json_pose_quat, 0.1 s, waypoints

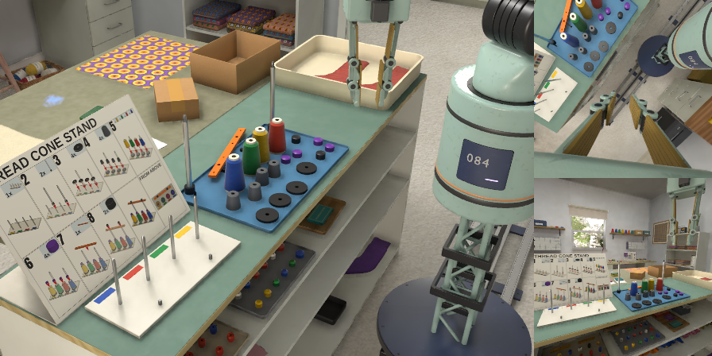R 441 -215 369, 2 3 -100, -50 87 2, 36. Base. Camera 1592 202 931, -73 -42 -54, -50 87 1
{"arm": {"position": [0.441, -0.215, 0.369], "rotation": [0.012, -0.258, 0.966, 0.011], "gripper": 0.036}, "base": [0.000, 0.000, 0.000]}

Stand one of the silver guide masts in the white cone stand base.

{"arm": {"position": [0.407, -0.260, 0.361], "rotation": [0.001, -0.296, 0.955, -0.001]}}
